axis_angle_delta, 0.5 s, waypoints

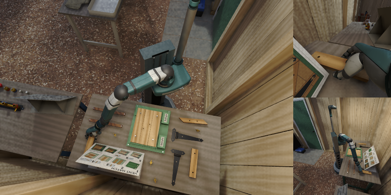R 193 -709 855, 55 -36 -76, -55 -84 0, 34, tips 15 13 124, 15 79 126, 6 43 75. Base. Camera 547 -341 2198, -36 14 -92, 39 92 -1

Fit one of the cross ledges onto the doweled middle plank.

gripper: 1.3; thumb: 0.2 3.0 -0.6; index: 0.3 -3.0 -0.7; middle: 0.0 0.0 -0.4
base: 0.0 0.0 0.0
